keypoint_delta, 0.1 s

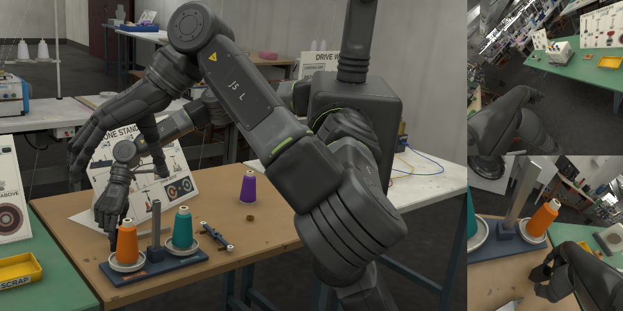R -273 662 1216, 0 100 0, -20 0 -98, 26, tips 15 18 124, 15 75 125, 6 43 74, -10 40 66, -21 39 60. L -142 259 666, 1 100 1, 99 -1 15, 96, tips 15 12 123, 21 -106 124, 4 -106 125, -13 -107 122, -28 -104 102. Base. Camera 711, 2 32 95, 100 -7 0

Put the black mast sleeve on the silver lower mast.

R500500500499500493502500507t500505500i500495500m500500500r500500500l501499500 L500500500 B500500500
